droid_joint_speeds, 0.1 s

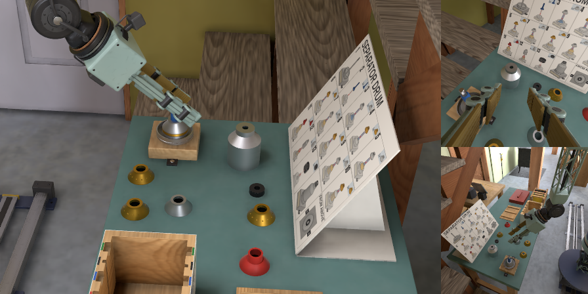R joints -32 40 138 10 -41 0, 684 360 187, 63 26 -73, 38 -93 0, 56. Torso joints 145. Camera 783 -827 971, -1 80 -60, 100 4 3

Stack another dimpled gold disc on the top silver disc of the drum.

[0.38, 0.14, -0.16, -0.37, 0.00, 0.09, 0.68, 0.000]
